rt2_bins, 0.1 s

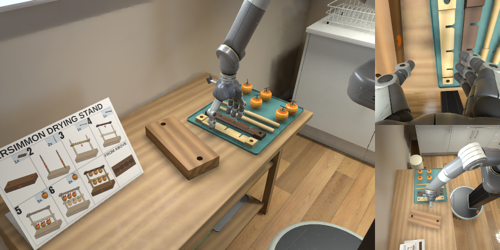R 564 185 901, 0 0 -100, 0 -100 0, 101, tips 0 -69 176, 30 58 178, 0 55 178, -30 56 178. Camera -125 995 1622, 61 -54 -58, -66 -75 1

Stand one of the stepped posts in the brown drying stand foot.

0 124 110 129 128 128 131 118 128 130 128 128 125 128 128 125 128 128 125 128
